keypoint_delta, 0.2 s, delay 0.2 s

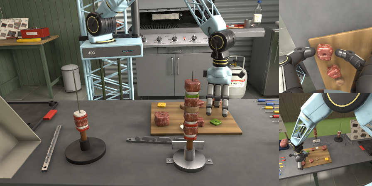R 324 457 950, 0 100 1, -29 1 -96, 50, tips 0 -38 160, 30 125 157, 0 35 161, -30 124 157. Base. Camera 1278, -2 38 92, 100 5 0

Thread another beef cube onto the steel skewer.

R500500500497500490503500510t500505498i500500500m500495499r500500500 B500500500
